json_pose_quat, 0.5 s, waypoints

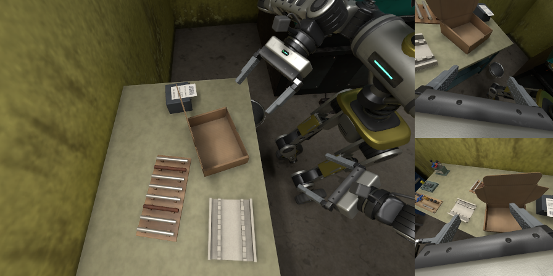R 490 13 352, 72 26 -64, 34 -94 0, 110. L 350 205 187, 31 -76 -57, -84 -50 22, 110. Base. Camera 650 309 723, -4 -48 -88, -97 21 -7
{"right": {"position": [0.490, 0.013, 0.352], "rotation": [0.073, -0.891, -0.158, -0.419], "gripper": 0.110}, "left": {"position": [0.350, 0.205, 0.187], "rotation": [0.309, 0.794, -0.393, 0.346], "gripper": 0.110}, "base": [0.000, 0.000, 0.000]}

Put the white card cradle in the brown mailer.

{"right": {"position": [0.491, 0.011, 0.351], "rotation": [0.074, -0.891, -0.158, -0.419]}, "left": {"position": [0.351, 0.203, 0.186], "rotation": [0.309, 0.795, -0.393, 0.345]}, "base": [0.045, -0.005, -0.229]}
